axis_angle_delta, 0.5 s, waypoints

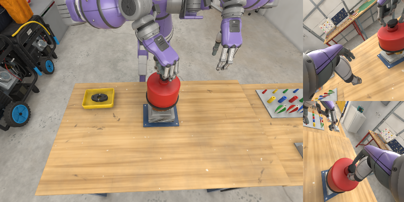R 571 2 275, 0 0 -100, 69 72 0, 22, tips 16 21 124, 15 72 125, 6 43 74, -10 40 66. L 491 213 273, 0 0 -100, -100 0 0, 70, tips 15 -5 124, 24 -90 125, 6 -89 125, -10 -40 66. Base. Camera 939 -57 631, -59 2 -81, 3 100 1

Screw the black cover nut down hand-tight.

right position: 0.1 0.0 0.1; rotation: 0.00 0.00 -1.00 3.0; gripper: 0.1; thumb: 0.1 2.2 -0.6; index: 0.2 -2.3 -0.6; middle: 0.0 0.0 -0.3; ring: 0.0 0.0 -0.3
left rotation: -0.60 -0.70 0.38 0.5; gripper: 7.0; thumb: 0.0 0.0 0.0; index: 0.0 0.0 0.0; middle: 0.0 0.0 0.0; ring: 0.0 0.0 0.0
base: 0.0 0.0 0.0
